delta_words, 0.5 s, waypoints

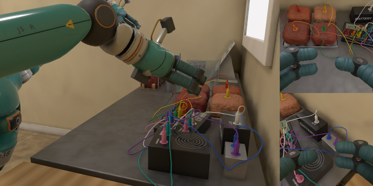R 103 111 474, 73 53 42, 51 -2 -86, 22, tips 0 -20 129, 12 19 131, -12 19 131. L -18 -2 1047, 69 66 -28, -38 0 -92, 22, tips 0 20 130, 12 -20 131, -12 -19 130. Base. Camera 346, 0 26 97, 100 1 0

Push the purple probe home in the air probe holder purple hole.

R left 52 up 20 away 19 tipnear 3 cw 8 tipleft 4 close 1t500500500i500500500m500500500 L right 0 close 1t500500500i500500499m500500500 B500500500
